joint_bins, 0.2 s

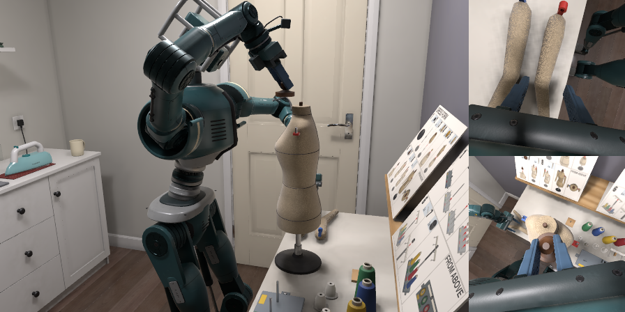R joints 139 47 -84 117 -61 81 38, 345 -90 1349, 44 37 -82, 66 -75 1, 22. L joints 76 70 -108 119 -97 49 -40, 343 232 874, 1 -34 -94, -100 -6 1, 58. Torso joints 464. Base. Camera 607 -1141 1437, -36 90 -26, 93 36 -2

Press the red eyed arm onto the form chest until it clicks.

128 127 128 127 127 128 128 28 127 126 128 127 127 127 129 134 128 128 128 128
